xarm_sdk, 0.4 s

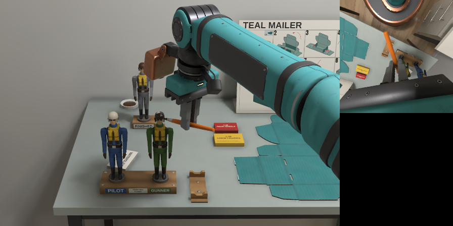R 380 -90 219, 9 0 -100, 3 100 0, 10. Base. Camera -282 534 718, 67 -58 -46, -65 -76 0
arm.set_servo_cartesian([379.6, -89.7, 219.1, 180.0, 5.1, 178.5])
arm.set_gripper_position(74)
base.move(0.0, 0.0, 0.0)

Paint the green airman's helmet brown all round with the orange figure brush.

arm.set_servo_cartesian([374.3, -91.6, 219.5, 180.0, 5.2, 183.0])
arm.set_gripper_position(0)
